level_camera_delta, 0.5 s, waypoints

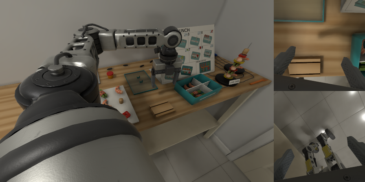R 391 153 -175, 0 100 0, 1 0 -100, 110. L 130 329 413, 5 100 1, 99 -5 14, 95. Base. Head 59 43. Camera 422, 0 68 74, 100 0 0

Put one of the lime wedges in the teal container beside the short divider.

R500500500 L295502516499538497500 B500500500
